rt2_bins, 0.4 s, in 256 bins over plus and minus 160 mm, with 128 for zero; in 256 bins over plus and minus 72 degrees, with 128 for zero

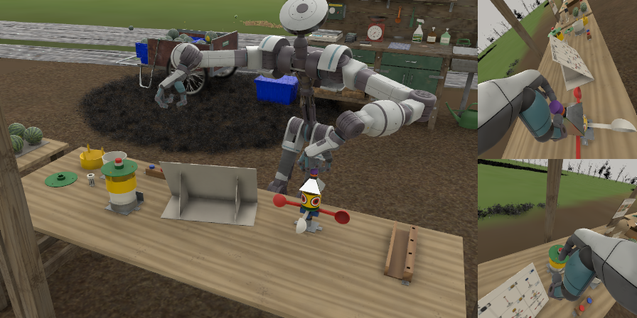R 829 -216 454, 21 30 -93, 82 -57 0, 20, tips 24 30 133, 25 87 135, 8 54 93. L 669 417 270, -2 0 -100, -63 77 1, 20, tips 25 -29 133, 26 -85 135, 9 -55 82. Base. Camera 2068 1058 1085, -72 -53 -45, -60 80 1

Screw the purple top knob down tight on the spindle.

0 128 128 128 128 128 128 211 128 128 128 128 128 128 128 128 128 127 129 128 129 128 182 216 127 127 128 128 128 128 128 128 132 128 128 128
